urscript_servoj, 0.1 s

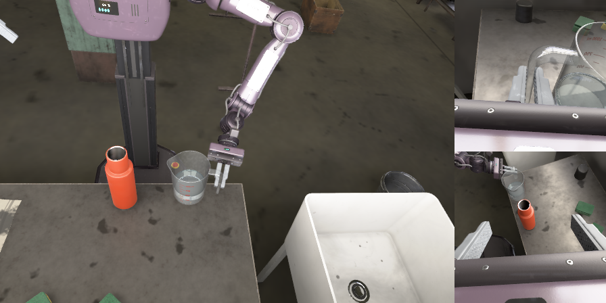R joints 122 67 -91 101 -69 45 -110, 496 -183 541, 17 71 -68, 97 -24 -1, 110. L joints 51 73 -112 102 39 -14 73, 523 308 132, 90 -22 -37, -23 -97 2, 10. Torso joints 888. Camera 1054 153 944, -62 18 -76, 10 98 15
servoj([2.1232, 1.1612, -1.5925, 1.7653, -1.2126, 0.7812, -1.9161]) # right
rq_move(0) # right
servoj([0.8884, 1.2661, -1.9483, 1.7871, 0.6855, -0.2364, 1.2800]) # left
rq_move(232) # left
set_torso([0.888])

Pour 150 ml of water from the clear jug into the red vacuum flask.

servoj([2.1233, 1.1634, -1.5919, 1.7678, -1.2124, 0.7810, -1.9157]) # right
servoj([0.8923, 1.2807, -1.9445, 1.8030, 0.6789, -0.2309, 1.2906]) # left
rq_move(255) # left
